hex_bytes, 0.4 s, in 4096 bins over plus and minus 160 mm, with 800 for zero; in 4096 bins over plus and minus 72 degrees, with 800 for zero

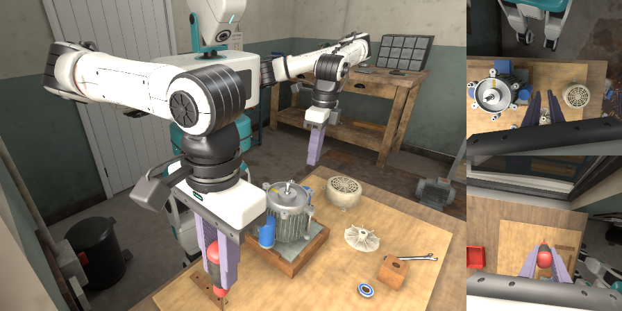R -28 336 254, 0 100 0, -70 0 71, 29. L 226 386 661, -3 100 2, 57 0 82, 18. Base. Camera 597, -1 49 87, 100 2 0

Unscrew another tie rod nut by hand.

800800800800800800FF473A64E7D580E840D47DC3800800800
